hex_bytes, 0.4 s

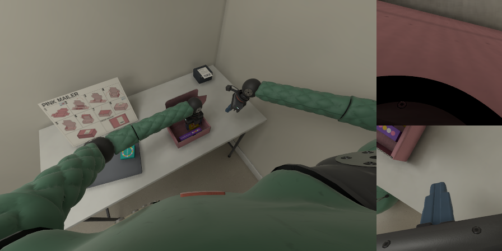R 233 721 554, -33 94 10, 27 0 96, 0. L 33 860 534, 0 100 0, 87 -1 49, 80. Base. Camera 880, 0 85 53, 100 0 0

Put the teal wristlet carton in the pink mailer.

800800800800800800FFF8077FF6CF80C806801459800800800
